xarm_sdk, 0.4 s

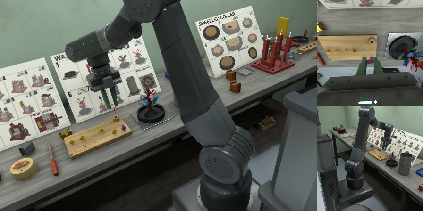R 495 176 115, -21 -2 -98, 10 -99 -1, 20. Base. Camera -280 338 584, 76 -35 -54, -47 -88 -10
arm.set_servo_cartesian([494.7, 176.1, 114.9, -179.7, 12.1, 6.0])
arm.set_gripper_position(154)
base.move(0.0, 0.0, 0.0)

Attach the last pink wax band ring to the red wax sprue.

arm.set_servo_cartesian([527.1, 66.2, 135.9, -180.0, 26.0, 2.3])
arm.set_gripper_position(0)
